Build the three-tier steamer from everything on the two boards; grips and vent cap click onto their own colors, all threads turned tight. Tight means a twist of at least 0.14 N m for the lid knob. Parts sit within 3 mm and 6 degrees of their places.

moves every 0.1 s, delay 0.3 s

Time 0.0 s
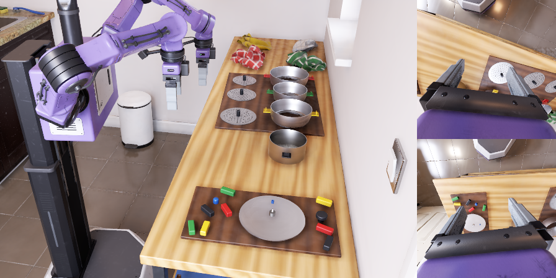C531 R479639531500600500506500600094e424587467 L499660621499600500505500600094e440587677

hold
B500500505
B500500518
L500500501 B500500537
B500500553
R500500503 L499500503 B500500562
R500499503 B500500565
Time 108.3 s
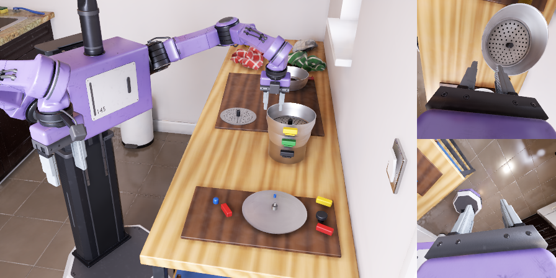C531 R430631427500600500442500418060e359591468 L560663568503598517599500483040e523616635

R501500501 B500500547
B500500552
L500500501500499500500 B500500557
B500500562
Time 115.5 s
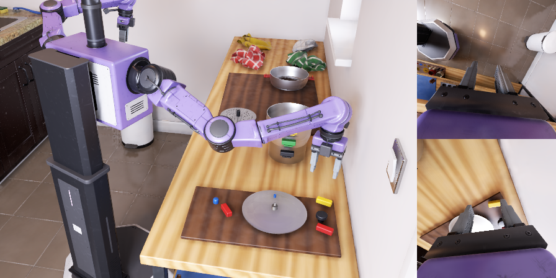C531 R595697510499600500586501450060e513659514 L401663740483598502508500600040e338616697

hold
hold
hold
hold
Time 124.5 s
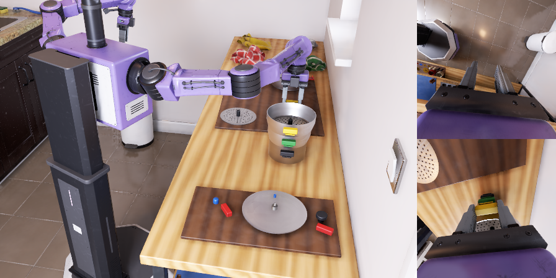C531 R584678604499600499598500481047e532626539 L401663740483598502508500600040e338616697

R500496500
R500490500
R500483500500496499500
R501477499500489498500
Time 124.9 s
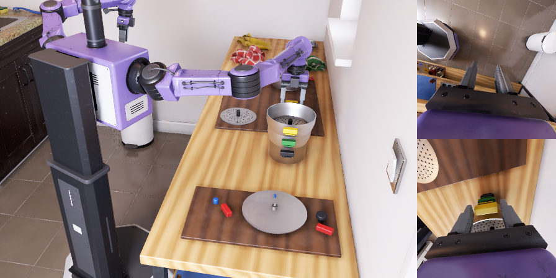C531 R584678604499600499598500481060e532626539 L401663740483598502508500600040e338616697

R502475498500479497500
R504477496500470495500
R504481495501465494471
R505483493502462494500
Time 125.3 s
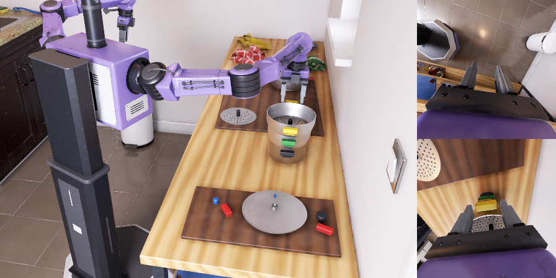C531 R584673604500600499599500485060e531625539 L401663740483598502508500600040e338616697

R505485493502466495500
R505487493501474497500
R504492495501484498500
R502496497500492499500
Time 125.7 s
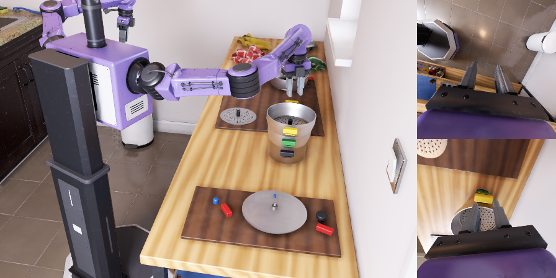C531 R585666602507600502597493523031e530625536 L401663740483598502508500600040e338616697

hold
hold
R500499500
hold
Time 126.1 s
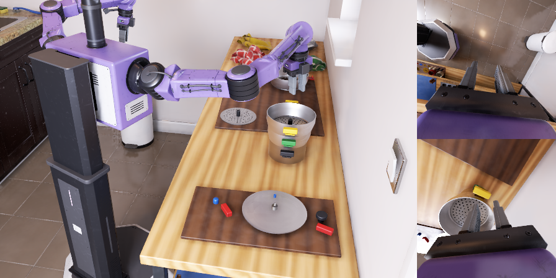C531 R587663600509599505588490546031e530625534 L401663740483598502508500600040e338616697

hold
R500500500
B500500501
B500500509
B500500523
R499500501 B500500541
R498499503 L497501501 B500500554
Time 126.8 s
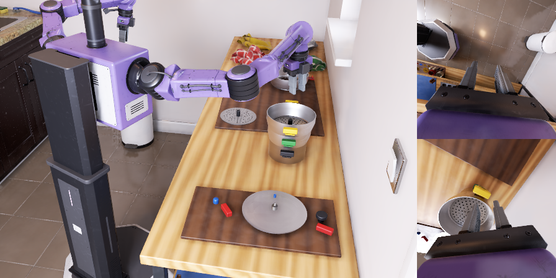C531 R587663601509599505588490547031e530625535 L401663740483598502508500600040e337616697

B500500564
B500500569
B500500570
R500500500 B500500566
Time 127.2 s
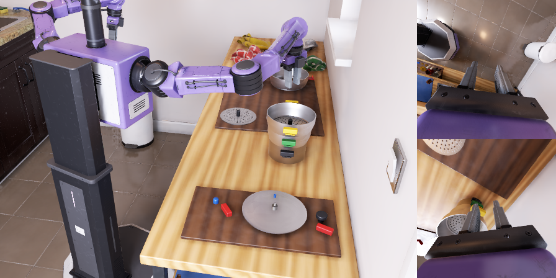C531 R583663624508599506581490557031e535625555 L381663738482598499495500600040e321616686

B500500559
B500500548
R501500499 B500500533
B500500516
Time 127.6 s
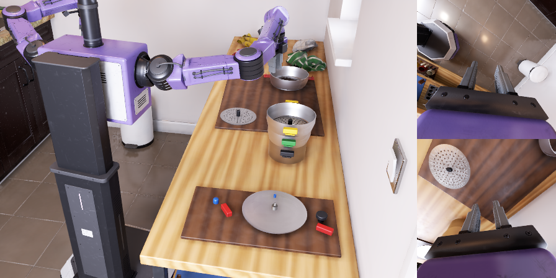C531 R570663660507599507568490573031e538625582 L349663731483598496475500597040e302617668

R503500497 L503499500 B506500503
B518500498
B534500498
B547500499
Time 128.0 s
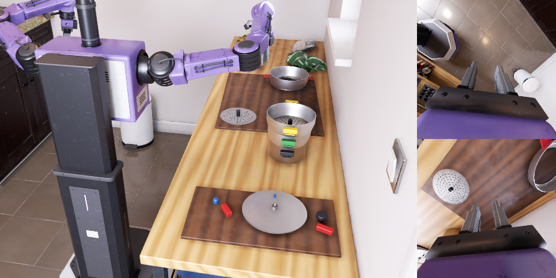C531 R562663674507599508562490578031e538625590 L336663726484599494467500594040e296617661

B554500499
B554500499
B548500500
B537500500
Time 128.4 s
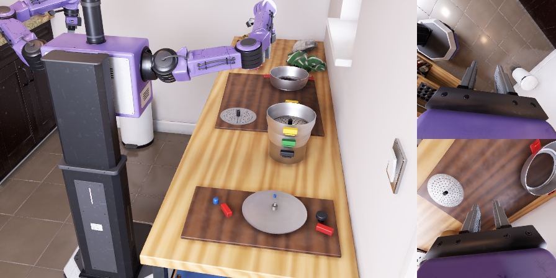C531 R566662684507599508562489578031e540625602 L340662738483599495468499595040e299616674

R499498496 B521500500
hold
hold
hold
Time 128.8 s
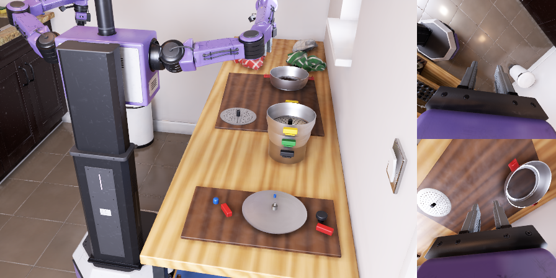C531 R571663707506600507562490578031e545625623 L345663761483598494468500595040e304616696

hold
hold
R503504503
R505507503
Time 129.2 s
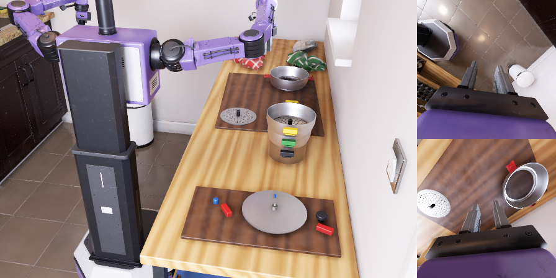C531 R570662706507599508562490578031e545625623 L344662760483598495468500595040e304616696

R512518505
R520530510
R526542514
R529548515
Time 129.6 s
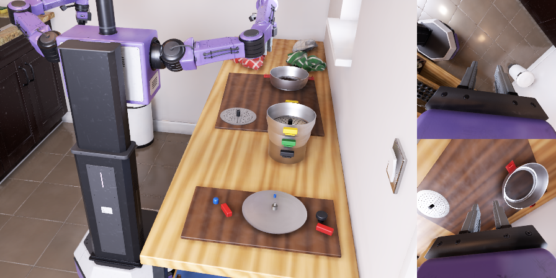C531 R571664707506599508562490578031e545625624 L345663760483598494468500595040e304616696

R530550515
R530549514
R528546514
R525541513501499499500
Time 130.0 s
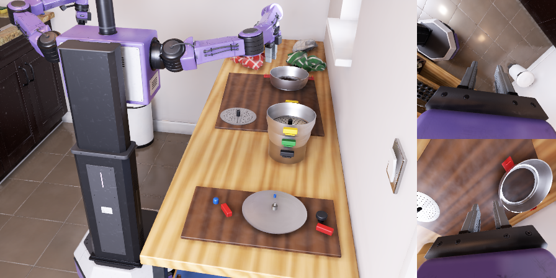C531 R580678712506600507562491578031e544625631 L345663760483598495468500595040e304616696

R519529510
R512517506
hold
hold
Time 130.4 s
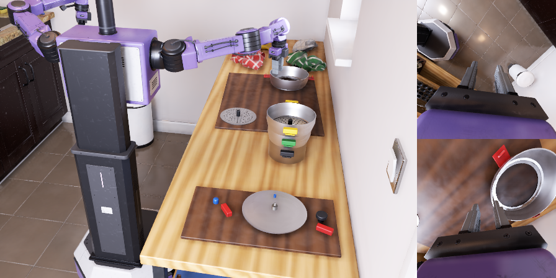C531 R588692716506600507562491578031e542628640 L345663760483598495468500595040e304616696

R500500501500500500500
R500500501
hold
hold
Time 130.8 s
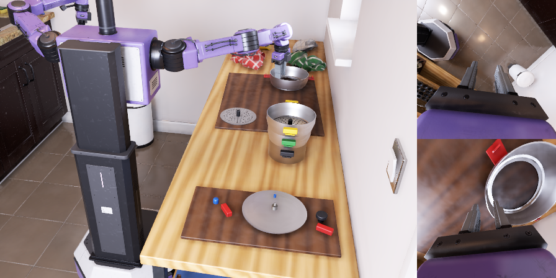C531 R591696717507599508561490578031e541629644 L345663760483598495468500595040e304616696

R501506500
R501514501
R501521502
R501525502
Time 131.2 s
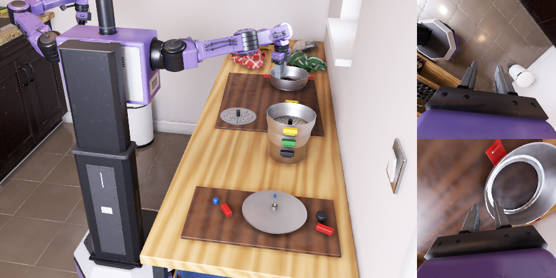C531 R591696718506599508561490578031e541630645 L345663760483598495468500595040e304616696

R502523502
R502519501
R501514501
R501510501
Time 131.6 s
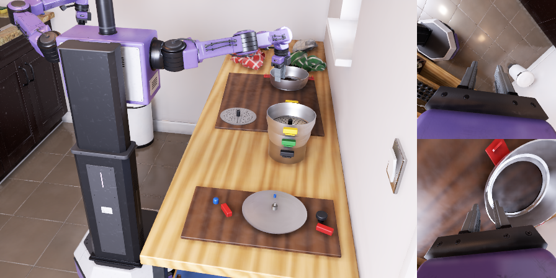C531 R592702718506600508561490578031e541632646 L345663760483598495468500595040e304616696

R500506501
hold
hold
R500499500500500499469
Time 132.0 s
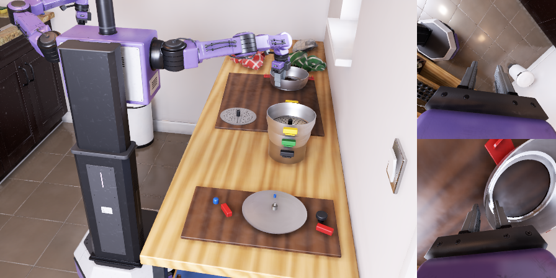C531 R592708719506599508561490578031e540634649 L345663760483598495468500595040e304616696

hold
hold
R500500500
R500499500501500500500
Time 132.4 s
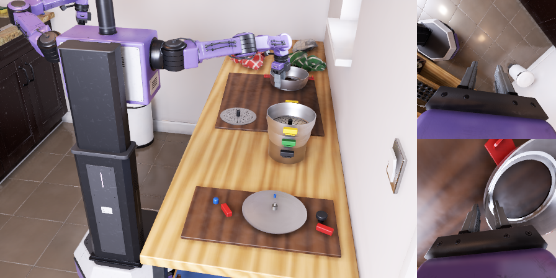C531 R592709719507599508561490578016e540635649 L345663760483598495468500595040e304616696

hold
hold
hold
hold
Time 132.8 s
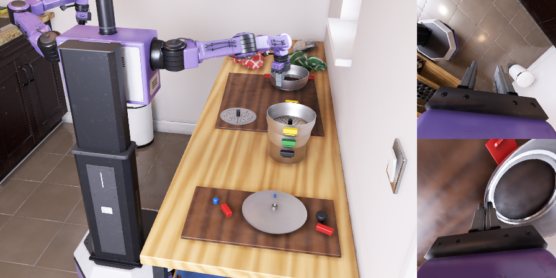C531 R592709719506600507561490578007e540635649 L345663760483598495468500595040e304616696

hold
R500498500
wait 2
R500491500
R500483500
R497476501
R492472501
R479465503
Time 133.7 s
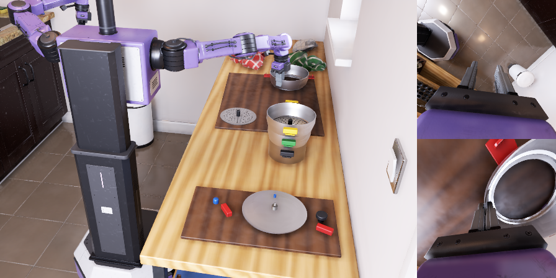C531 R592708718506600507561491578007e540634649 L345663760483598495468500595040e304616696

R465458504
R453454505
R447453505
R445454505
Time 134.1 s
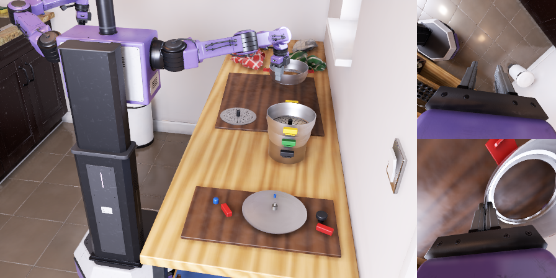C531 R588698719506600507562490578007e542628643 L345663760483598494468500595040e304616696

R445456506
R444457506
R444458506
R443458506
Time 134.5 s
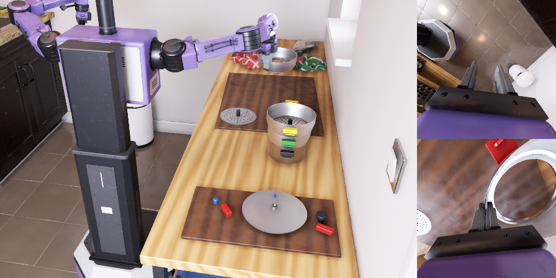C531 R573685721507599508562490578007e543624637 L345663760483598494468500595040e304616696

R442458506e496487504
R441459506e495487507
R441461506
R442465507
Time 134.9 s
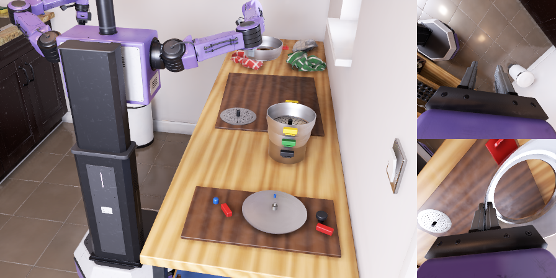C531 R554671723507600508562490578007e542620635 L345663760483598494468500595040e304616696

R446470506
R459479504
R474487502
hold
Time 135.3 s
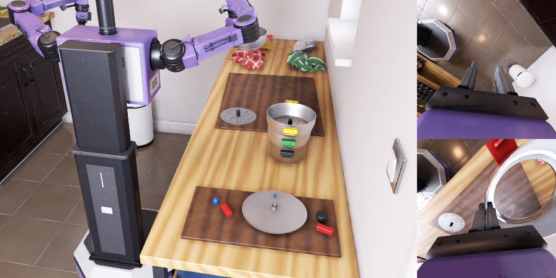C531 R535658725507600507562490578007e540615638 L345663760483598495468500595040e304616696

hold
R499499500
hold
hold
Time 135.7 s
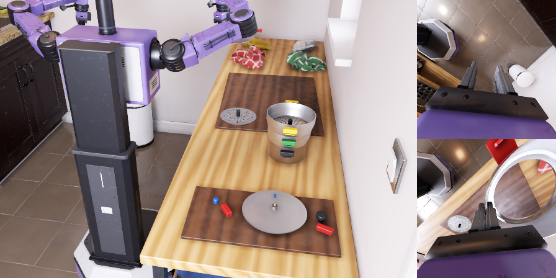C531 R524652726506600507562490578007e538611641 L345663760483598495468500595040e304616696

hold
R500498500
R500498500502500499500 B499500500
B492500500
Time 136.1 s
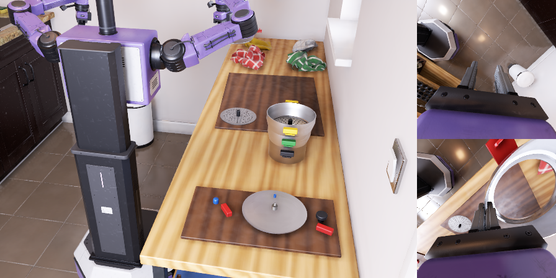C531 R523653726506600507562490578007e538611641 L345663760483598495468500595040e304616696

B478500500
B463500500
B451500499
B444500499
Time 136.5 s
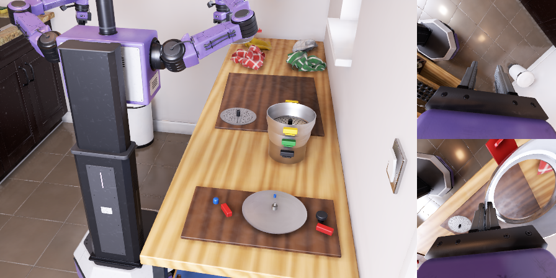C531 R523653726506600508561490578007e538611640 L345663760483598494468500595040e304616695

R500497497 B441500499
B443500499
B451500500
B462500500
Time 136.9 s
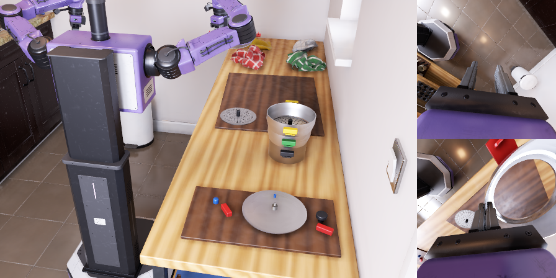C531 R519652706506599508562490578007e534611621 L341663740483598494468500595040e300616676

B477500500
R500500504500500499500 B491500498
B500500491
B501500479
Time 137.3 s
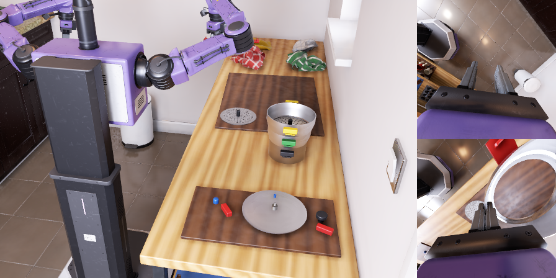C531 R515652684506599509562489578007e530611600 L337662719483598495468499595040e296616655

R502499500 L501500501 B501500464
B500500452
R502497495 L502497497 B500500442
R501499498 L502499499 B499500434
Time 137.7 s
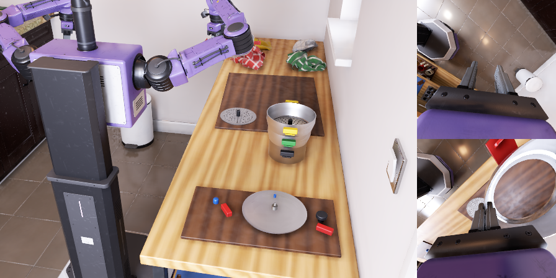C531 R518653681507599507564490576007e530611595 L340663720483598495471500596040e298617656

B500500428
R500499500 B500500424
B500500424
B500500425
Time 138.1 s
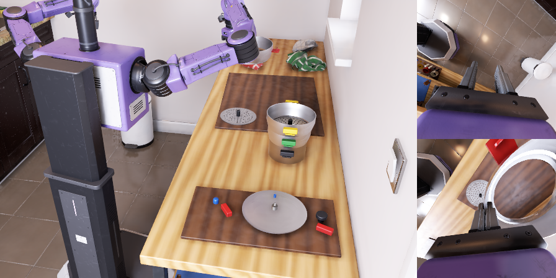C531 R537653655508599506577490563007e532611565 L370663728483598498489500599040e319616677

B500500429
B500500436
B500500446
B500500456
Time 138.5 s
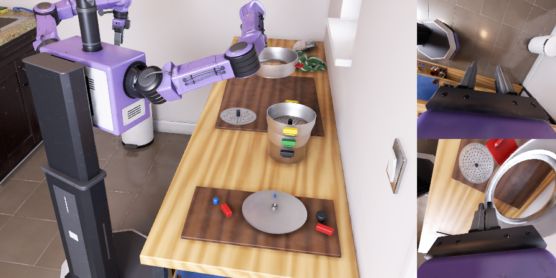C531 R552653622509599504589490544007e527611536 L406663731483598502512500599040e344616692

R499498501 B500500468
R499498501 L498500500 B500500481
R499498502
R499498503 L497500501
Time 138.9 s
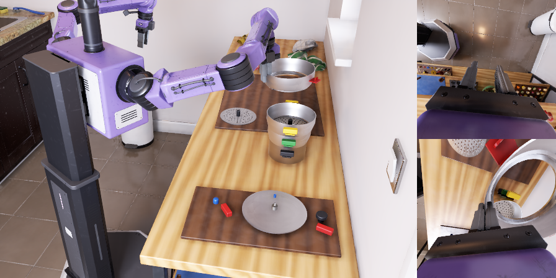C531 R558653598510599503595490530007e521611519 L430663728483598505527500596040e361616699

hold
hold
hold
R500498499
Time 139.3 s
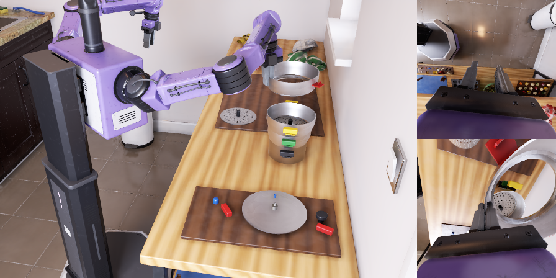C531 R558653596510599502596490528007e520611518 L433663728483598505529500596040e362616699

hold
hold
hold
L499500500
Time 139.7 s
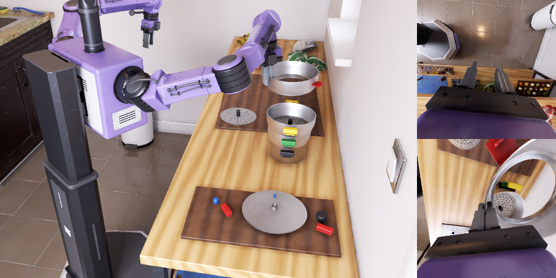C531 R558653596510599503596490528007e520611518 L433663728483598505529500596040e362616699

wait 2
R500499499500504499500
R501499499500508499500
R502500498500518499500
R503501497501526499500
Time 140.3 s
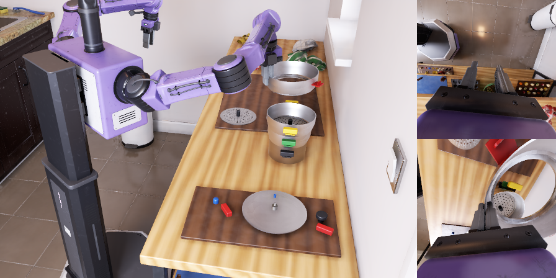C531 R558653596510599503596490528007e520611518 L433663728483598505529500596040e362616699

R503501496501534499500
R503501496501537499500
R503500497500538499500
R503501497500538499500
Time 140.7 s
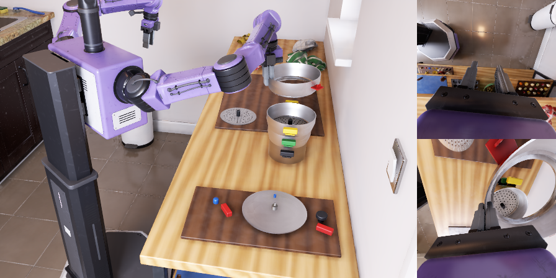C531 R559653595510600500599490505007e520611519 L433663728483598505529500596040e362616699

R503501497500536499500
R503501497500533499500
R503500498500524499500
R502500498500515498500
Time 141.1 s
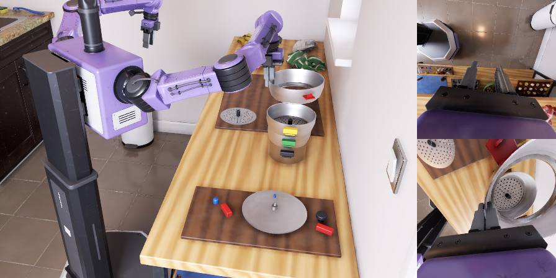C531 R560654594509600496593490465007e521611520 L433663728483598505529500596040e362616699

R501499499499507498500
hold
hold
hold
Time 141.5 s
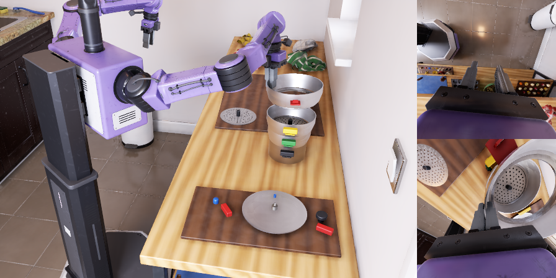C531 R561655593507600494577491437007e521612521 L433663728483598505529500596040e362616699

R500506500500500501500
R500515500501501502500
R500524500501501503500
R499528500501501503500
